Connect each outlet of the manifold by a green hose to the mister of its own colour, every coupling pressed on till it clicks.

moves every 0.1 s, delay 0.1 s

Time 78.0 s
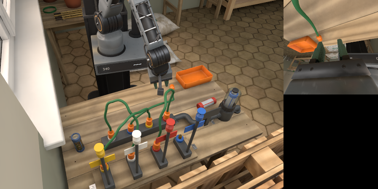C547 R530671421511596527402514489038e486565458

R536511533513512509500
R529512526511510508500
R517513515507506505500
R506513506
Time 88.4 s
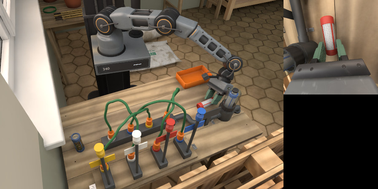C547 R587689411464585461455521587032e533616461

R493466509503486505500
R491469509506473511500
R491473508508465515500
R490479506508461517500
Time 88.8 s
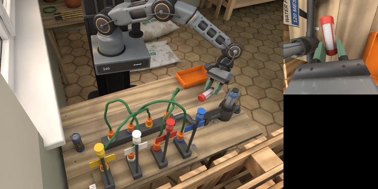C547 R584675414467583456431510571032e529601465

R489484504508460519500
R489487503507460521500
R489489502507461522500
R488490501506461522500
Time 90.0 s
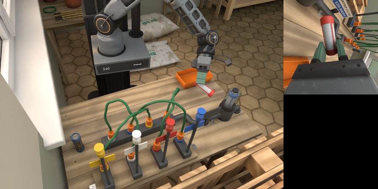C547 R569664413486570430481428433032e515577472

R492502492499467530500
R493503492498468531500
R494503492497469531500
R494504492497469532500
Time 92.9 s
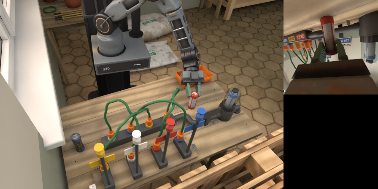C547 R564677406504551414600500505032e518581468

R500500500
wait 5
R500500500500500500518
hold
hold
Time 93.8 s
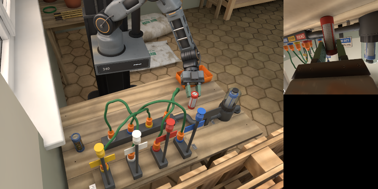C547 R564677406504551414600500505033e518581468

hold
hold
hold
R500500500500500500510
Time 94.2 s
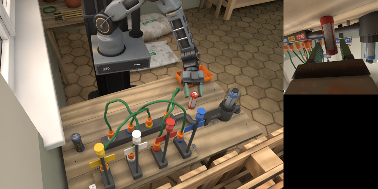C547 R564677406504551414600500505050e518581468

R500499501
R500498503
R499492511
R499484520
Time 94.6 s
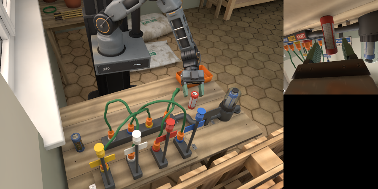C547 R564675408504551414600500505060e517580469

R499471527
R499462529
R499459525
R499461519
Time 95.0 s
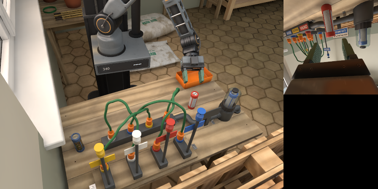C547 R563662419505551414600500505060e512572476

R499466513
R499472509
R500483505
hold
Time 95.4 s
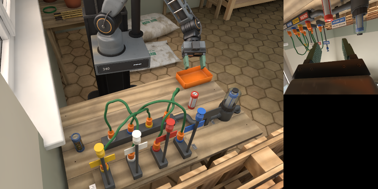C547 R563649424505551414600500505060e502565482

hold
hold
hold
hold
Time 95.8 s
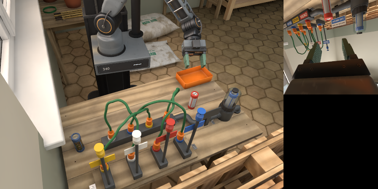C547 R563648424504551414600500505060e502564482

hold
hold
hold
hold
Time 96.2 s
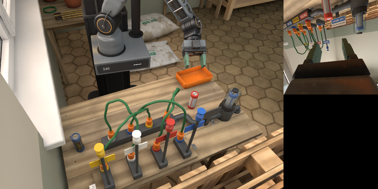C547 R563648424504551414600500505060e502564482

done
